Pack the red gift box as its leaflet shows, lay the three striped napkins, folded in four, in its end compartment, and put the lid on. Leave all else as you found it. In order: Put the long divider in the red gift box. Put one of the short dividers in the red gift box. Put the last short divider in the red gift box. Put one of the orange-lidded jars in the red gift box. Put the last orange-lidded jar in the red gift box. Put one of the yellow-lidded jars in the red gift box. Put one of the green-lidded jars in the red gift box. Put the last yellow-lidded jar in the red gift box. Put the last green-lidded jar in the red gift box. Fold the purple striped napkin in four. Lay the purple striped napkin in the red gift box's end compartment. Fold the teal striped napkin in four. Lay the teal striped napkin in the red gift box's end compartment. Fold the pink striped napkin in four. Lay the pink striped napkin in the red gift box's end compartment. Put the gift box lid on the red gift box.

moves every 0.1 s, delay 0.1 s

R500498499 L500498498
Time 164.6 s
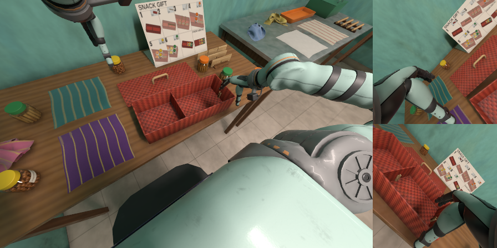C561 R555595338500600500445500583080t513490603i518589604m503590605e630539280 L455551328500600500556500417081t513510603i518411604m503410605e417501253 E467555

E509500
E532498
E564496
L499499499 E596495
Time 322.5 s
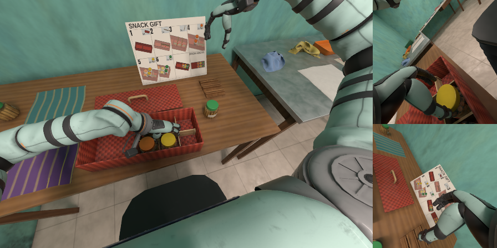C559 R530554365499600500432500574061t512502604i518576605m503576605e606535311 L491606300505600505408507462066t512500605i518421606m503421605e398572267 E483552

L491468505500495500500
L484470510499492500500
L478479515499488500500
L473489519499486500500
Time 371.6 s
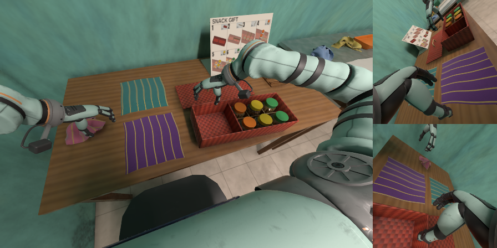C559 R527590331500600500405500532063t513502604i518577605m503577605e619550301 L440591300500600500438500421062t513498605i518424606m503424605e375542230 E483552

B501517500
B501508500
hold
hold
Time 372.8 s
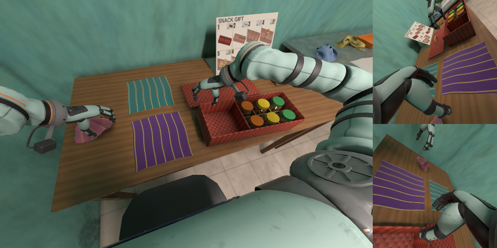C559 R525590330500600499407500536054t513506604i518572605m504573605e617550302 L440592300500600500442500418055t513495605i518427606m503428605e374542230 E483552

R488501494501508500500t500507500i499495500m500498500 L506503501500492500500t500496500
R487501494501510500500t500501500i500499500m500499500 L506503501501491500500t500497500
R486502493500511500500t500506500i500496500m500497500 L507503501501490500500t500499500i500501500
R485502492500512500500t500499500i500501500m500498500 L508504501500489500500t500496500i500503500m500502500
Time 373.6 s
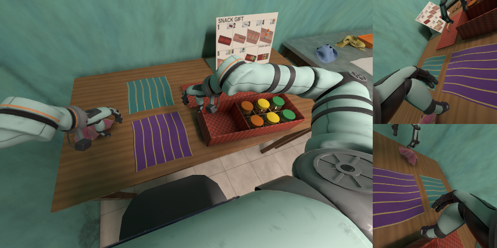C559 R512593325501600500423501564045t513510604i518568605m504569605e605556313 L446596302500600500470500405045t513489604i518432606m503432605e376548240 E483552

R484507491501514500500 L508508501501487500500
R488517493501513501500 L508516501500487500500
R492528494500511501500 L508524501500487500500
R495534495500511500500 L508529501500488500500
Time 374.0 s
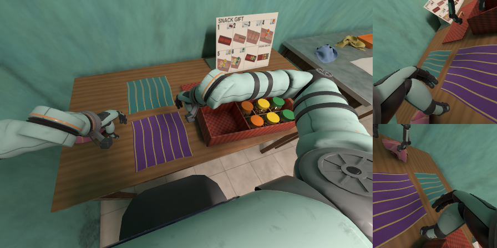C559 R506598322500600500438500578046t513510604i518569605m504569605e594560319 L450602303500600500489500401046t513490604i518432606m503432605e380553248 E483552

R497536496500510500500 L507531501500488500500
R497534496500509500500 L506530500500488500500
R497531496501509500500 L506529500500489500500
R498527497501507500500 L505526500501491500500
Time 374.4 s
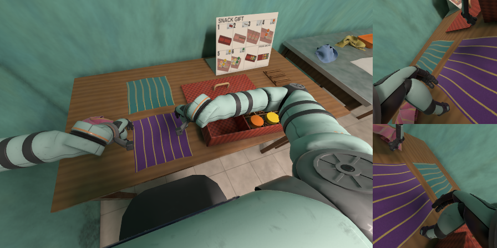C559 R503614320500600499451501587046t513510604i518569605m504569605e588573317 L453616304500600500509500400046t513490604i518432606m503432605e385565253 E483552

R499525497500505500500 L504523500501493501500
R499522497500504500500 L503520499500496501500
R500518499 L502518499500498500500
R500515499 L501515499e502507499
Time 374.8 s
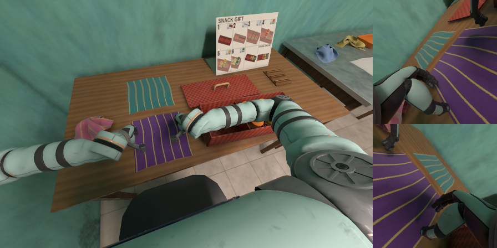C559 R503627320500600500459500591046t513510604i518569605m504569605e586582314 L455627304500600500519500402046t513490604i518432606m503432605e389575255 E483552

R500512499 L500511499
R500508499 L500508499
R500506499 L501505499
L500502499
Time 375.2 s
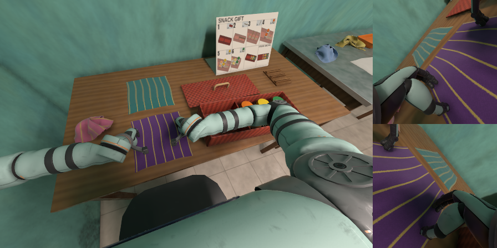C559 R503632320501600500459500591046t513510604i518569605m504569605e586585313 L455633304500600500520500402046t513490604i518432606m503432605e390578254 E483552

hold
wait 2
Lm501499500
R500500499t500505500i500495500m500495500 Lt500495500i500505500m500505500
R500501499 L500500500
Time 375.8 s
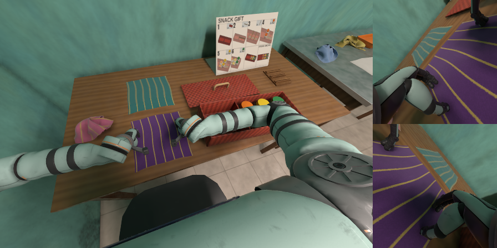C559 R502633320500600500459500591046t513510604i518569605m504569605e586585312 L455634304500600500520500402046t513490604i518432606m504432605e390578254 E483552

Ri500495500 L500501500t500495500
R501501499t500505500i500495500m500495500 Lt500495500i500506500m500505500
Ri500495500 Li500506500m500505500
Rt500504500i500495500m500495500 Lt500496500i500506500m500505500
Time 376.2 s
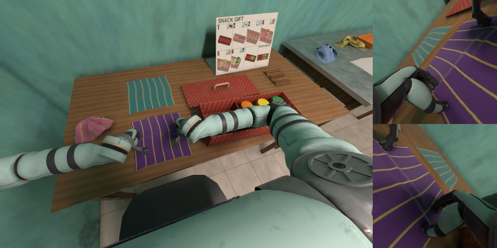C559 R502633320500600500459500591036t513514605i518563605m504563605e586585313 L454634305500600500520500402036t513486605i518437606m503438605e390578254 E483552

Rt500504500i500495500m500495500 Lt500496500i500507500m500505500
Rt500505500i500495500 Lt500495500i500507500m500505500
Rt500505500i500495500m500495500 Li500507499m500505500
Rt500505500i500495500m500495500 Lt500495500i499508499m500505500
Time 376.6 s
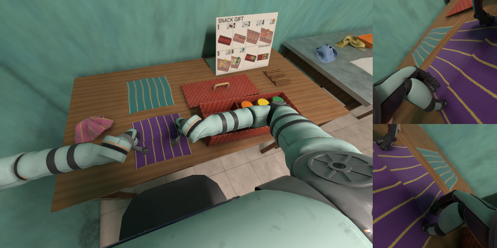C559 R502633320500600500459500591028t513517605i518559605m504557605e586585313 L454633305500600501520501402026t513481605i518443606m503444605e390578254 E483552

Rt500505500i500495500 Lt500495500i499507500m500505500
Rt500506500i500495500m500495500 L500501499t500495500m500505500
Rt500506500i500494500m500495500 Lt500494500i500505500m500505500
Rt500506500i500494500m500495500 Lt500494500i500507500m500505500
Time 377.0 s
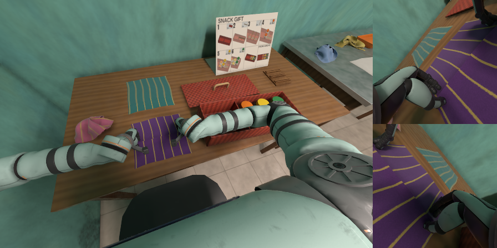C559 R502633320500600500459500591018t513522605i518554606m504552605e586585313 L454633305500600500520500402015t513477605i518450606m503450605e390578254 E483552

Rt500506500i500494500m500495500 Lt500494500i500507500m500505500
Rt500506500i499494500m500495500 Lt500494500i500508499m500505500
Rt500507500i499493500m500495500 Lt500494500i500509498m500505500
Rt500507499i500493499m500495500 Lt500493500m500505500
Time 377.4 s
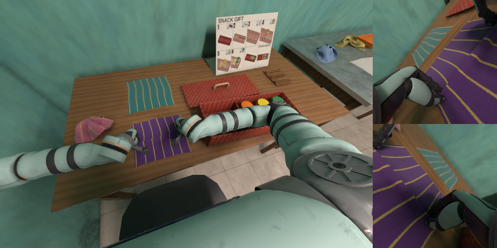C559 R502633320500600500459500591006t513528605i518548606m504545605e586585313 L454633305500600500520500402004t513472605i518456606m503455606e390578254 E483552

Rt500507499i500492498m500495500 Lt500497499i500503499m500506500
Rt500507500i500493498m500494500 Lt500492498i499505499m500503499
Rt500505498i499497499m500499499 Lt501486496i499508497m501504498
Rt501512496i499493497m500496498 Lt501480494i498511495m501505497
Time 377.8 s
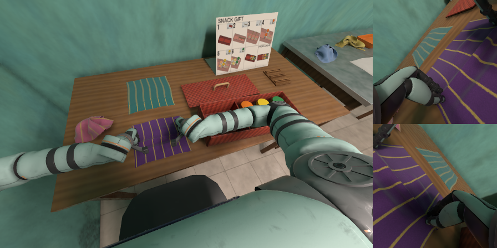C559 R502633320500600500459500591000t513531606i518542606m504542607e586585313 L454633305500600500520500402002t513473606i518459605m503458606e390578254 E483552

Rt501519493i498488495m500493496 Lt502479493i498512495
Rt502520493
Ri499489495m501493497
hold
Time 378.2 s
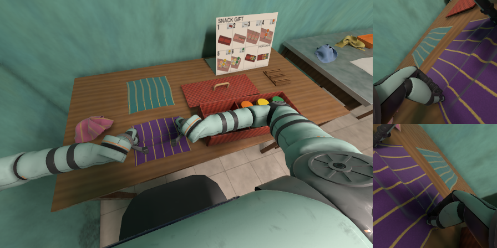C559 R502633320500600500459500591000t511531605i515541605m502541605e586585313 L454633305500600500520500402000t513471606i516460605m504459605e390578255 E483552

hold
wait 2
R501500500 L501500499
R501497500 L501497499
R501493500 L500494499
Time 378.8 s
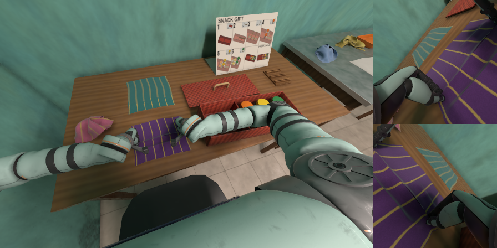C559 R502633320500600500459500591000t511531605i515541605m504541606e586585313 L455633305500600500520500402000t513471606i516460605m504459605e390578254 E483552

R501490499 L500491499
R500489498 L500488499
R500488499 L501488498
R500489499 L501489499
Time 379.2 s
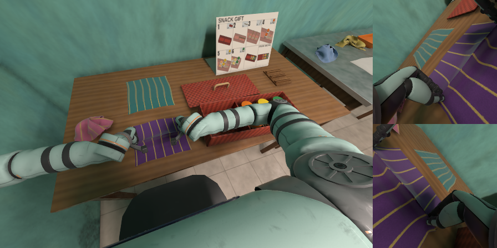C559 R502629320500600500459500591000t511531605i515541605m504540606e586584313 L455629304500600500520500402000t513471606i516460605m504459605e390576254 E483552

R501491499 L500491500
L500494499
hold
R500498499 L500499499
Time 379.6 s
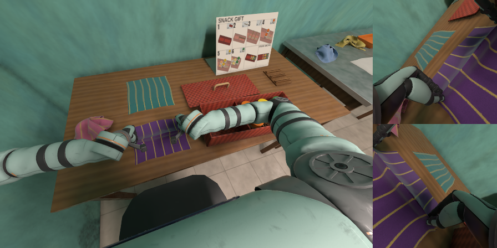C559 R503627319500600500459500591000t511531605i515541605m504540606e586582314 L455626304500600500520500402000t513471606i516460605m504459605e390575255 E483552

hold
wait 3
L499499499
hold
hold
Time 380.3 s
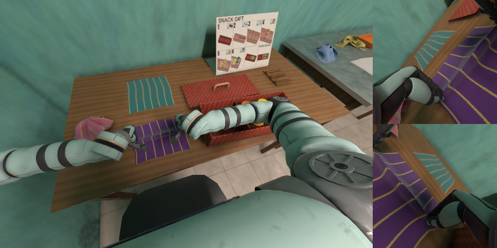C559 R502626319500600500459500591000t511531605i515541605m504540606e585582314 L454627304500600500520500402000t513471606i516460605m504459605e389575255 E483552

hold
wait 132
R501495499 L500495499
R501491499 L500491499
R500488499 L500488499
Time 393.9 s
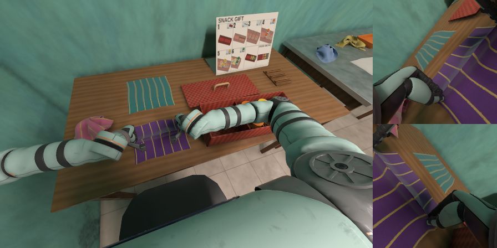C559 R503625319500600500459500591000t511531606i515541605m504540606e585582314 L454626304500600500520500402000t513471606i516460605m504459605e389574255 E483552

R500486500 L500486499
R501485500 L500484499
R501484499e498488506 L501483499
R500482499 L501482499
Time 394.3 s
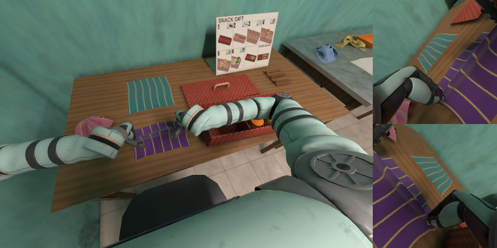C559 R503620320500600500460500591000t511531606i515541605m504540606e585580316 L454620304500600500520500402000t513471606i516460605m504459605e389571256 E483552

R500481499 L500482499
R500481499 L500482499e498485504
R501482499 L500482499
R501483499 L500482499
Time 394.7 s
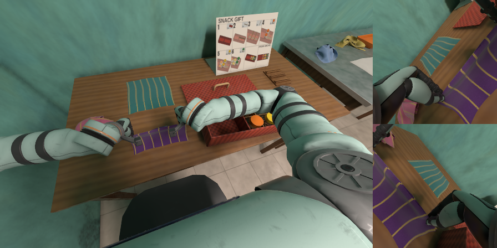C559 R502612320500600500459500591000t511531606i515541605m504540606e584574318 L454612305500600500520500402000t513471606i516460605m504459605e388566258 E483552

R500484499 L500484499
R500486499 L500486499
R500488499 L500488499
R500490499 L500490499
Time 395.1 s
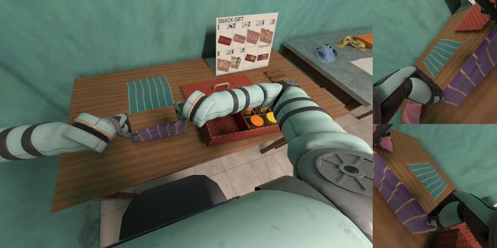C559 R502606320500600500459500591000t511531606i515541605m504540606e583570320 L454606304500600500520500402000t513471606i516460605m504459605e388561259 E483552

R501492499 L500492499
L501494499
L501497499
hold
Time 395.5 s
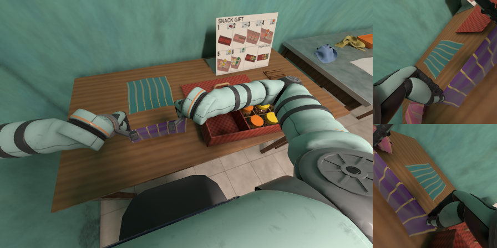C559 R502604320500600500459500591000t511531606i515541605m504540606e583567321 L454604305500600500520500402000t513471606i516460605m504459605e387559260 E483552

R500498499
hold
hold
hold
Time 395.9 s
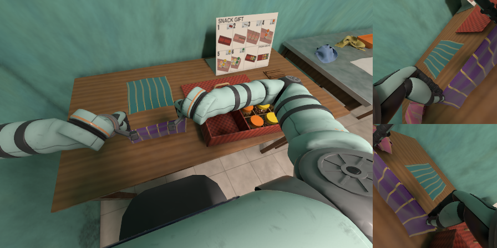C559 R502604320500600500459500591000t511531606i515541605m504540606e583567321 L454604304500600500520500402000t513471606i516460605m504459605e387559260 E483552

hold
hold
hold
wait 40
R500501502 L499501502
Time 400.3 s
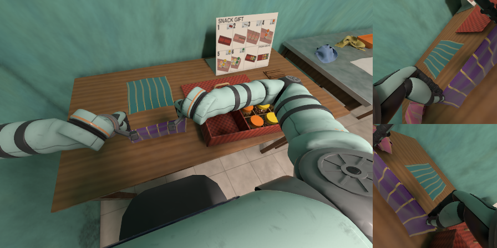C559 R502604320500600500459500591000t511531606i515541605m504540606e583567321 L454604304500600500520500402000t513471606i516460605m504459605e387559260 E483552

R499503505 L498503505
R498504507 L498504507
R498505509 L497506508
R498507509 L497507509
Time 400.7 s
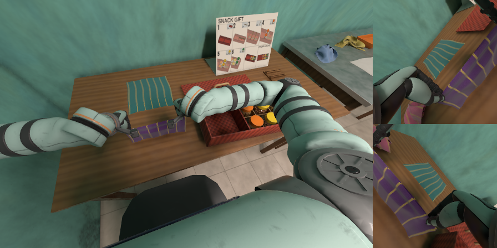C559 R502606323500600500460500591000t511531606i515541605m504540606e583569321 L454606307500600500520500402000t513471606i516460605m504459605e388560259 E483552

R497507509 L497507509
R497508509 L497508509
R497509509 L497509509
R498509509 L497509509
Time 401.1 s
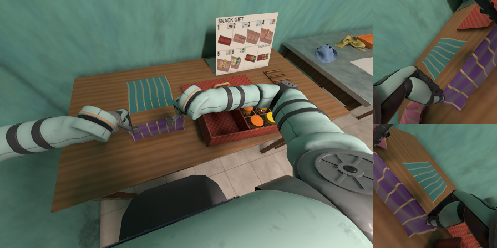C559 R500610327501600500459500591000t511531606i515541605m504540606e583571320 L452610312500600500520500402000t513471606i516460605m504459605e388563259 E483552

R498509509 L497509509
R498510509 L497510508
R498510508 L497510508
R497509508 L497509508
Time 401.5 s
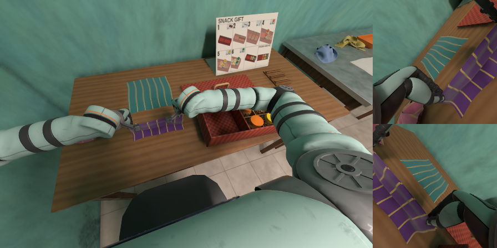C559 R499615332501600500459501591000t511531606i515541605m504540606e583574319 L451615316500600500520500402000t513471606i516460605m504459605e389566259 E483552

R497509509 L497509509
R498509509 L497509509
R498509509 L497509509
R498509509 L497509509
